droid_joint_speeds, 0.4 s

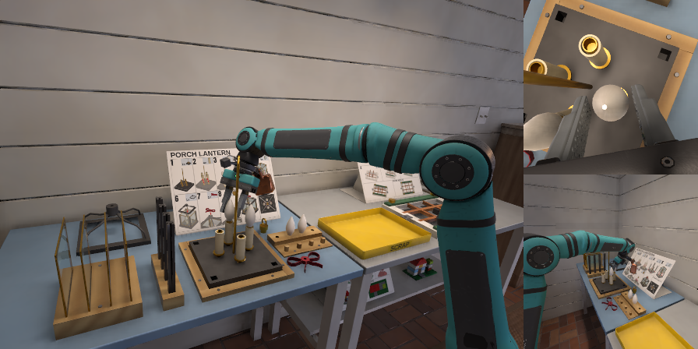R joints -9 13 88 27 84 77, 753 207 149, -13 43 -89, 95 31 1, 41. Base. Camera 78 728 555, 69 -65 -31, -67 -74 7

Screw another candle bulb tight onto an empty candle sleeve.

[-0.17, 0.27, -0.39, -0.56, 0.73, -1.72, 0.63, 0.000, 0.000, 0.000]
